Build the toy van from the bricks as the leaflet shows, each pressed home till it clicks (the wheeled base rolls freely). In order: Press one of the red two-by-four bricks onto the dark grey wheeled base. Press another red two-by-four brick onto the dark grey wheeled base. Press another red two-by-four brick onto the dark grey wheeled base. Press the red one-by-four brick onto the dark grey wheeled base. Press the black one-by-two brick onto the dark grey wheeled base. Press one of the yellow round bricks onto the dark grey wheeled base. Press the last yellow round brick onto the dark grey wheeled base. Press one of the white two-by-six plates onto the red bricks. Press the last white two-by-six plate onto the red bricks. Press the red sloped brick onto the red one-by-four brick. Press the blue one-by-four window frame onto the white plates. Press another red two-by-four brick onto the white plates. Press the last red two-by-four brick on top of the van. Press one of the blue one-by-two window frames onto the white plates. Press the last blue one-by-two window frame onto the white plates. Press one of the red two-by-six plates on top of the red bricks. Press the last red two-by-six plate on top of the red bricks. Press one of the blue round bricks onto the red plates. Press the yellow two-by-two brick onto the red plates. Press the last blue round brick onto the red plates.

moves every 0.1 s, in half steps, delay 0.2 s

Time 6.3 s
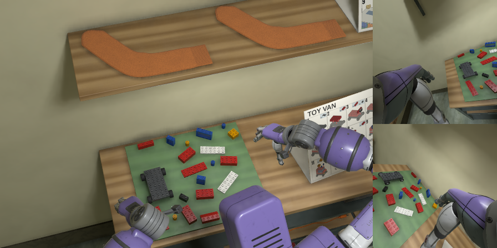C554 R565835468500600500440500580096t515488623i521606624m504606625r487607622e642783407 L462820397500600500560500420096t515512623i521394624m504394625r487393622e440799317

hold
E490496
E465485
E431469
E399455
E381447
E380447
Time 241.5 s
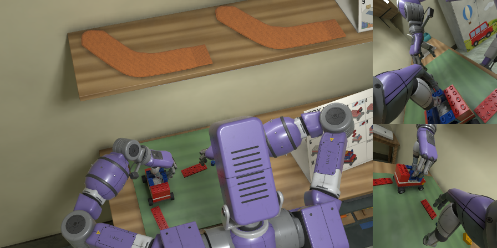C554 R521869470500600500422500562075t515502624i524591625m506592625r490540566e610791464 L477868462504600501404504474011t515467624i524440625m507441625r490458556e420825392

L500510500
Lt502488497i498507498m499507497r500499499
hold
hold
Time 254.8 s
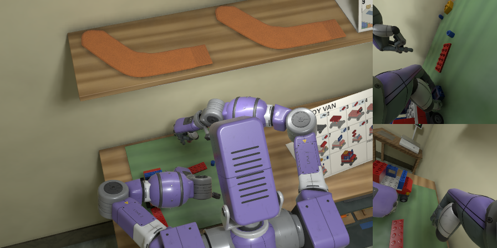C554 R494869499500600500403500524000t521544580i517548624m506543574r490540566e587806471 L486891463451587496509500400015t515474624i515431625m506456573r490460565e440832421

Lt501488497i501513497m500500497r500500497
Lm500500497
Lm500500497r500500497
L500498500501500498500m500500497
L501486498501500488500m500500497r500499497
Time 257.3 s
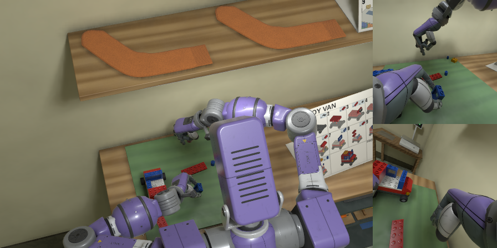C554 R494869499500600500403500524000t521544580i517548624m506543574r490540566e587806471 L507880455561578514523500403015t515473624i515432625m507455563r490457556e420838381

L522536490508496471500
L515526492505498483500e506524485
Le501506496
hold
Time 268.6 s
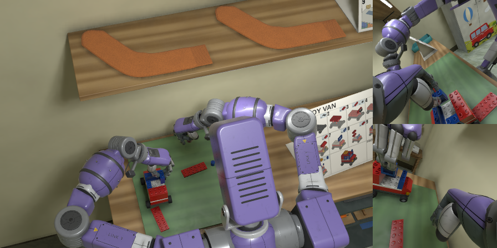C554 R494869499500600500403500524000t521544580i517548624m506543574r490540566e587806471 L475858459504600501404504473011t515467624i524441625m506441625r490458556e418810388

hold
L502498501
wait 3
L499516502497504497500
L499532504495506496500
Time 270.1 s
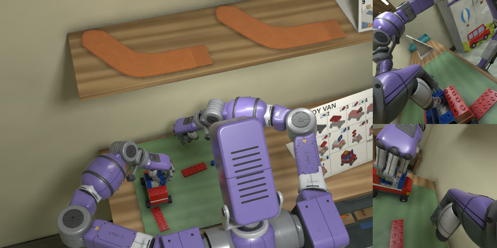C554 R494869499500600500403500524000t521544580i517548624m506543574r490540566e587806471 L476868459505600499403505475011t515467624i524441625m506441625r490458556e419814390

hold
hold
hold
L500500500
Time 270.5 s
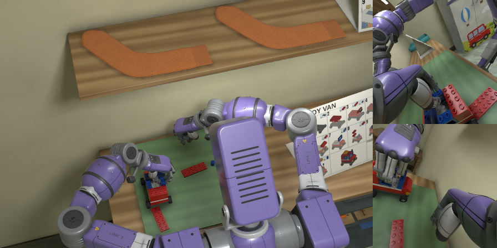C554 R494869499500600500403500524000t521544580i517548624m506543574r490540566e587806471 L476869459505600499403505475011t515467624i523441625m506441625r490457556e419815390

L500496500t500488497i499507497
hold
L502498499500502500500
L502502499
L502506501e501494502
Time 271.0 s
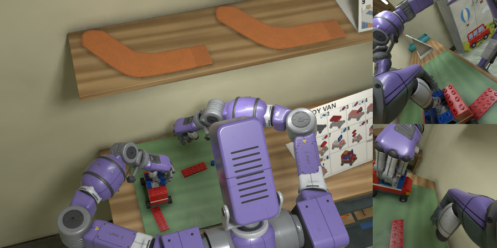C554 R494869499500600500403500524000t521544580i517548624m506543574r490540566e587806471 L476868459505600499403505475011t514467624i523442625m506441625r490457556e419814390

hold
hold
L498504499498500499500
hold
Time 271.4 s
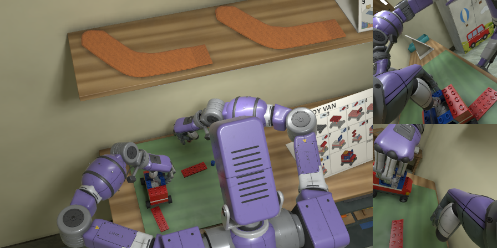C554 R494869499500600500403500524000t521544580i517548624m506543574r490540566e587805471 L476869459505600499403505476011t514467624i523442625m506441625r490457556e419814390

L500504500
hold
Lt502487496i500506498
L500500500
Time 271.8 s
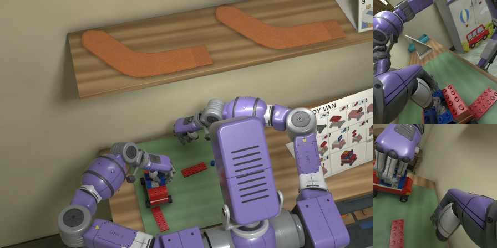C554 R494869499500600500403500524000t521544580i517548624m506543574r490540566e587806471 L476869459505600499403505476011t514467624i523442625m506441625r490457556e419814390

L498496499
L498496499
L496498499500498500500
L498504499
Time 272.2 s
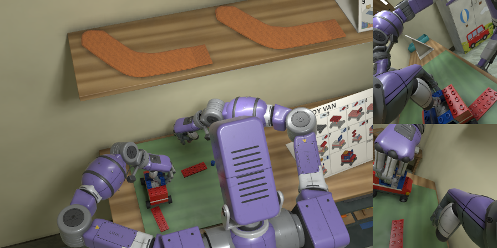C554 R494869499500600500403500524000t521544580i517548624m506543574r490540566e587805471 L476868459505600498403505476011t514467624i524442625m506441625r490457556e419814390

L498506499
hold
L500502500
hold
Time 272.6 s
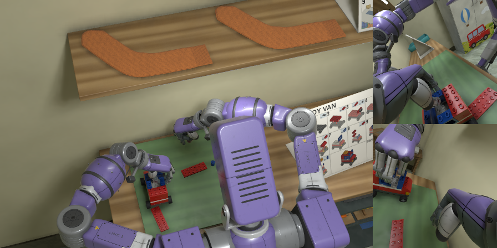C554 R494869499500600500403500524000t521544580i517548624m506543574r490540566e587805471 L475869458505600498403505475011t514467624i524442625m506441625r490457556e419814390

hold
L500498500
L500496500
L500496500500496500500
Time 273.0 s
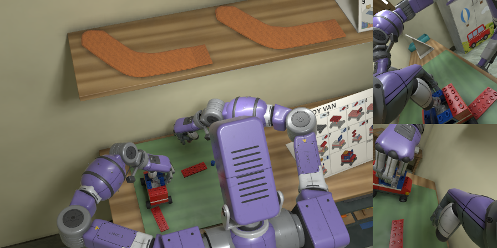C554 R494869499500600500403500524000t521544580i517548624m506543574r490540566e587805471 L475869458505600498403505475011t514467624i524442625m506441625r490457556e419814390

L501498498500494500500
L501504498
L500506500500498500500t503487496
L500506500
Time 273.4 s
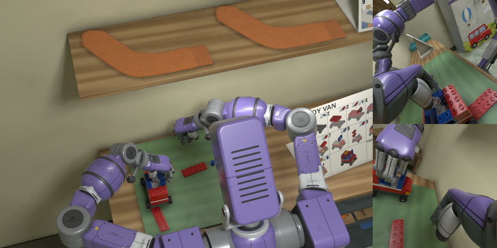C554 R494869499500600500403500524000t521544580i517548624m506543574r490540566e587805471 L475868458505600498404505473011t514467624i524442625m506441625r490457556e419814389

hold
hold
L498502499
hold
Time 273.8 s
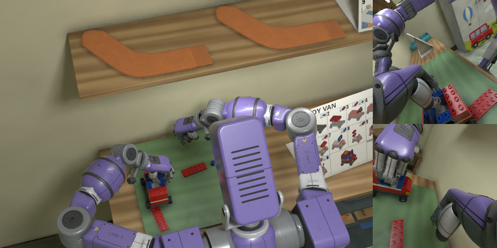C554 R494869499500600500403500524000t521544580i517548624m506543574r490540566e587805471 L476869458505600499404505472011t515467624i524442625m506441625r490457556e419814389

hold
L500504500t502484495i498507498
L500506500t502482494i498508497m500508497
L500510500i498509497
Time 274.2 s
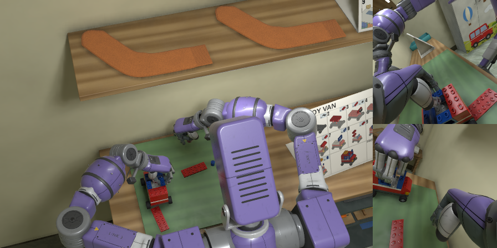C554 R494869499500600500403500524000t521544580i517548624m506543574r490540566e587805471 L475869458505600498404505472011t515467624i524442625m506441625r490457556e419814389

L500512500
L500512500
L500514500
hold
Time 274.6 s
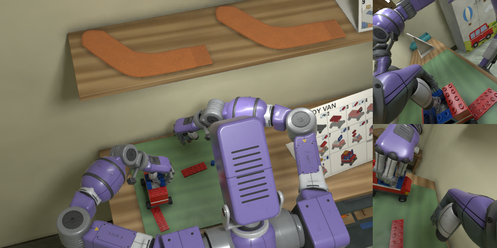C554 R494869499500600500403500524000t521544580i517548624m506543574r490540566e587805471 L476870458505600499404505472010t515467624i523441625m506441625r490457556e419814389

hold
L501506498
L501502498
hold
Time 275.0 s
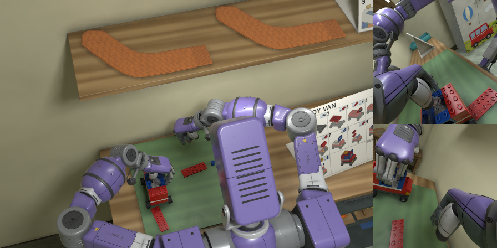C554 R494869499500600500403500524000t521544580i517548624m506543574r490540566e587806471 L476870458505600499404505472010t515467624i523442625m506441625r490457556e419814389

hold
L500502500
Lt502486496i499507498m500506498
Lt501495499i500502499m500502499
